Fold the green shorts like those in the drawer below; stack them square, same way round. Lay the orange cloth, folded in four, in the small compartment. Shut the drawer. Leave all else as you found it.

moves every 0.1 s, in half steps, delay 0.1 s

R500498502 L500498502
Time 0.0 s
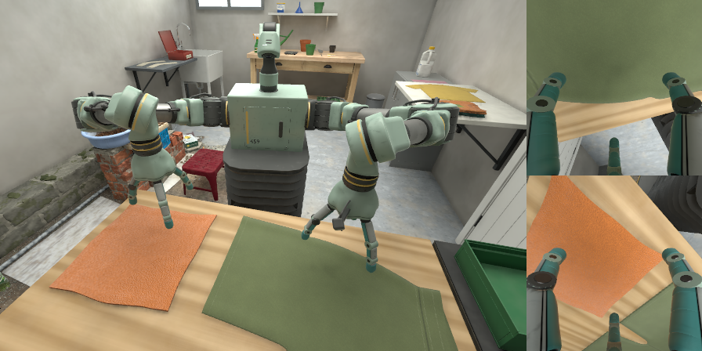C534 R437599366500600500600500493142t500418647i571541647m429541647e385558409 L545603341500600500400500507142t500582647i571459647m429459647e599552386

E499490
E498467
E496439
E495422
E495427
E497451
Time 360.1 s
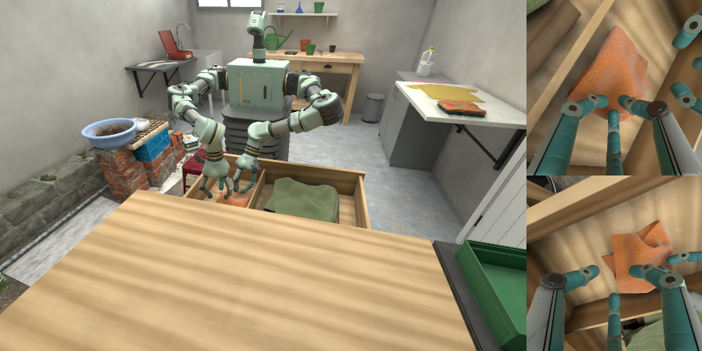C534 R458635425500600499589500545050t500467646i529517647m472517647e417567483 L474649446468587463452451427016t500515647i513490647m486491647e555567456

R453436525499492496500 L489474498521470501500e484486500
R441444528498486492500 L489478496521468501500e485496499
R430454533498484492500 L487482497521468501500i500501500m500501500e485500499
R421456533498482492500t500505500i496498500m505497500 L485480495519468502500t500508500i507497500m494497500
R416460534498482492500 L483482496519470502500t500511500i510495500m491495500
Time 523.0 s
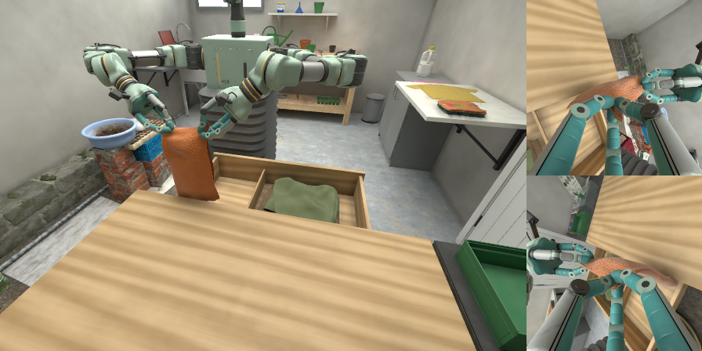C534 R433567405572555458453583529000t500496645i508498646m495509647e352537490 L460567399423563490437423494002t500508647i509496648m493493648e563536446

R491502463492500502500 L491502463492500502500
R490506465492502502500 L492506465492498502500
R492512467490502502500 L493510469490498502500
R491518471490502502500 L493518471490500502500
R491522471490500502500 L494522473490500502500
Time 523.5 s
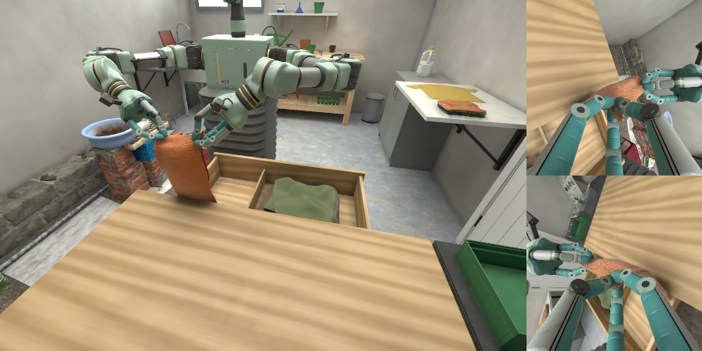C534 R431570397571553455452584524000t500496645i508498646m495509647e355541486 L458569391422561486438421499002t500508647i509496648m493493648e559538444

R492522473492500502500 L494524473492500502500
R494524475492500502500 L494524475492498502500
R495522479492500502500 L495522477492500502500
R493522479492500502500 L495522479492500502500
R494520481492500502500 L496520481492500502500
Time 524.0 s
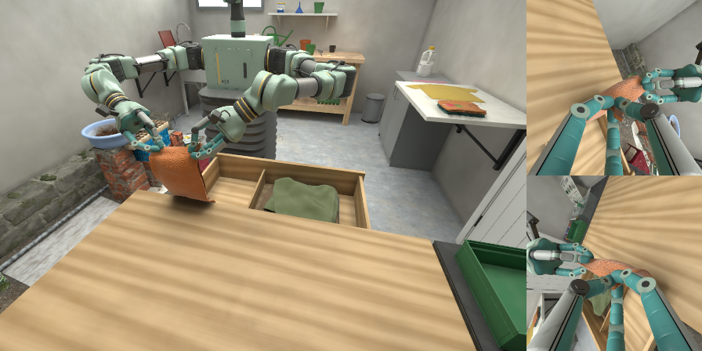C534 R430575391571552452451585519000t500496645i509498646m495509647e358545484 L456575385421559482439421503002t500508647i509496648m493493648e555543442

R496518482492500502500 L496518482
R496518484 L496518484494500501500
R496518484494500501500 L496516484494500501500
R495516487494502501500 L497516486494500501500
R497516488494500501500 L497516488494500501500
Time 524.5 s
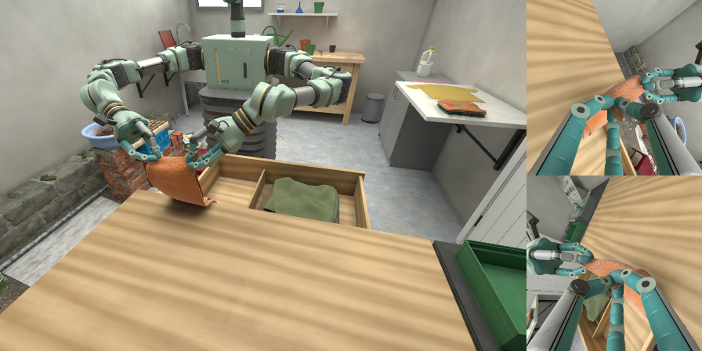C534 R429580387570550450450585515000t500496645i509498646m495509647e360550482 L455579380421558480440420507002t500508647i508496648m492493648e553546441

R496512491494500501500 L498514490
R498510490 L496512493494500501500
R496508493497500503500 L499510494
R497508495497502503500 L499508496
R497506497 L499504496498498500500
